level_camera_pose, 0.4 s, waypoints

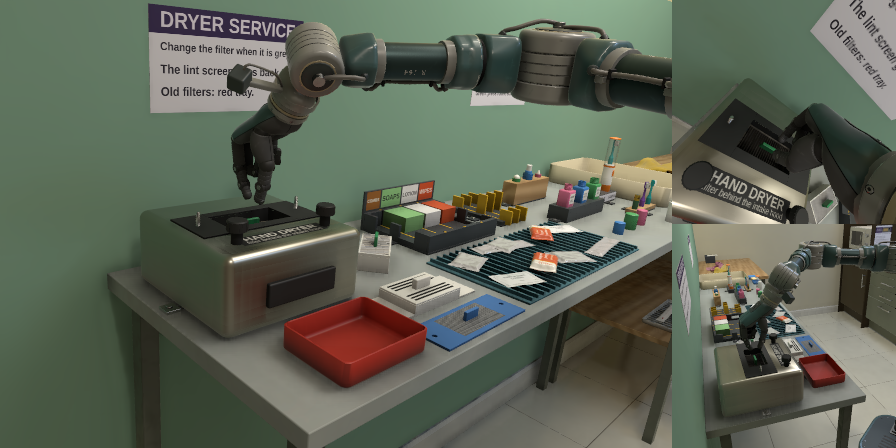R -106 215 812, 1 100 0, -69 1 72, 5, tips 15 32 125, 16 61 126, 6 43 74, -10 40 66, -22 39 60. Base. Camera 372, 2 30 95, 100 -8 0
R474554453501600500431501572005t500500500i500500500m500500500r500500500l500500500 B500500500

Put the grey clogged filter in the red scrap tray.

R473558453501600500431501573005m500500499r500500499 B501500500
